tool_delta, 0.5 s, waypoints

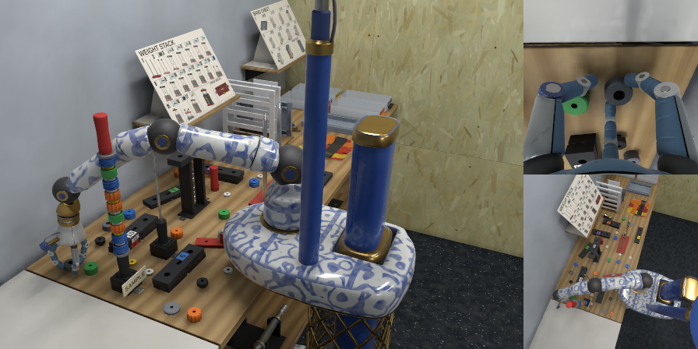R -565 932 1204, -10 99 -3, -56 -3 83, 43, tips 0 -29 147, 26 15 147, -26 15 147. Base. Camera 955, 0 46 89, 100 0 0

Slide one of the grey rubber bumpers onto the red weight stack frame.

R493503459500500498484t500500501i498499500m504499499 B500500500
